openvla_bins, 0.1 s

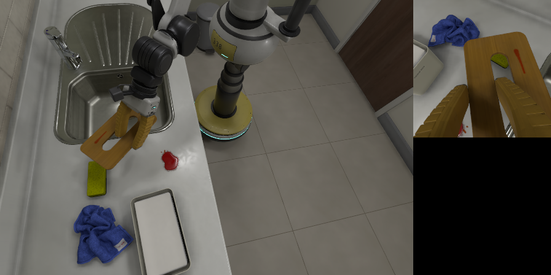R -232 8 626, -41 77 49, -83 -54 15, 42. Camera 1585, 8 -43 -90

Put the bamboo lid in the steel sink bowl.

118 114 137 126 134 141 78
